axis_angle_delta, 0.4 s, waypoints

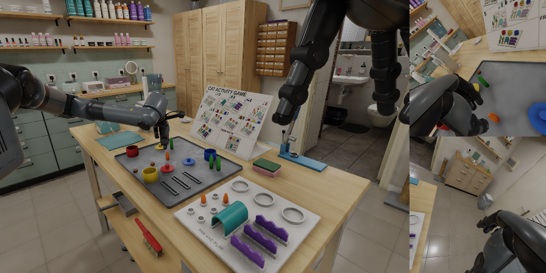R 649 -169 1264, 0 -1 -100, 100 0 0, 96, tips 17 -13 122, 29 106 123, 6 107 125, -18 107 121. L 424 509 945, 0 0 -100, 6 -100 0, 27, tips 17 -25 124, 25 -68 125, 6 -69 125, -13 -40 67. Camera 493 -353 1319, 11 92 -38, 99 -12 -1

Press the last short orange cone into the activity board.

right position: 0.0 0.0 0.0; rotation: 0.30 -0.56 -0.77 0.1
left position: 0.5 0.2 -5.2; rotation: 0.02 -0.01 -1.00 9.7; gripper: 2.7; thumb: 0.0 0.0 0.0; index: 0.0 0.0 0.0; middle: 0.0 0.0 0.0; ring: 0.0 0.0 0.0
